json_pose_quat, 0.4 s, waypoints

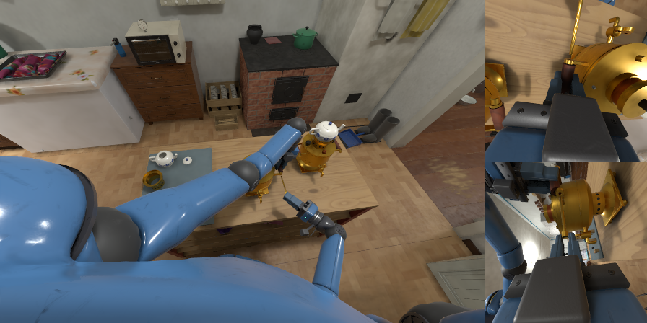R 442 -95 165, 47 88 0, 0 0 -100, 12. L 583 -40 176, -23 10 -97, -37 91 18, 20. Base. Head 14 56. Camera 99 17 881, 55 14 -83, 25 -97 0
{"right": {"position": [0.442, -0.095, 0.165], "rotation": [0.686, -0.686, 0.171, -0.172], "gripper": 0.012}, "left": {"position": [0.583, -0.040, 0.176], "rotation": [0.103, 0.199, -0.972, -0.070], "gripper": 0.020}, "base": [0.000, 0.000, 0.000], "head": [0.251, 0.971]}

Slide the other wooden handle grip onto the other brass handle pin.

{"right": {"gripper": 0.000}, "left": {"position": [0.584, -0.038, 0.166], "rotation": [0.120, 0.201, -0.970, -0.064], "gripper": 0.000}}
